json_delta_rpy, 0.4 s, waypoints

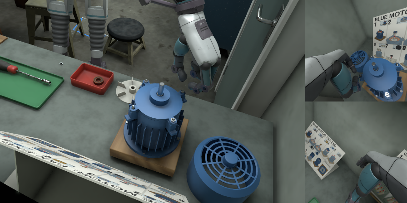R 682 -70 364, 0 0 -100, 100 0 0, 119, tips 21 -14 152, 30 130 154, 6 130 155. L 644 449 201, -1 -3 -100, -74 -68 2, 3, tips 24 -42 133, 26 -75 136, 9 -54 93. Base. Camera 1102 328 621, -68 6 -73, -4 99 12

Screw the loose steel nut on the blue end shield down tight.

{"right": {"position": {"x": 0.7, "y": -0.2, "z": -0.2}, "rotation": {"roll": 0.1, "pitch": 0.0, "yaw": 0.0}, "middle": {"middle_x": 0.0, "middle_y": -0.1, "middle_z": 0.0}}, "left": {"position": {"x": 6.3, "y": -9.8, "z": -14.0}, "rotation": {"roll": -0.9, "pitch": 2.7, "yaw": 34.9}, "thumb": {"thumb_x": -0.1, "thumb_y": 0.2, "thumb_z": 0.0}, "index": {"index_x": -0.2, "index_y": -0.7, "index_z": -0.3}, "middle": {"middle_x": 0.0, "middle_y": -0.1, "middle_z": 0.2}}, "base": {"forward": 0.1, "left": -0.5, "turn_left": 0.0}}
